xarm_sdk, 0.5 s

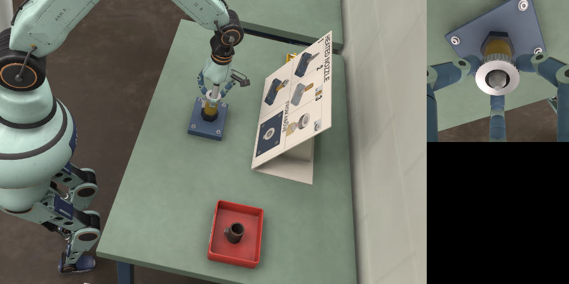R 492 -20 118, 0 0 -100, -98 -18 0, 45, tips 0 -30 146, 27 15 146, -27 15 146. Base. Camera 140 -859 1018, 27 57 -78, 96 -24 15
arm.set_servo_cartesian([491.6, -20.0, 117.5, -179.9, 0.0, -79.4])
arm.set_gripper_position(272)
arm.move_thumb(0.0, -30.2, 145.8)
arm.move_index(26.9, 15.0, 145.6)
arm.move_middle(-27.2, 15.1, 146.2)
base.move(0.0, 0.0, 0.0)

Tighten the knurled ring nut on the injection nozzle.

arm.set_servo_cartesian([491.5, -19.8, 117.2, -179.6, 0.7, -35.1])
arm.set_gripper_position(307)
arm.move_thumb(0.0, -33.6, 145.9)
arm.move_index(28.1, 16.3, 145.6)
arm.move_middle(-28.7, 16.6, 146.2)
base.move(-0.1, 0.1, 0.0)
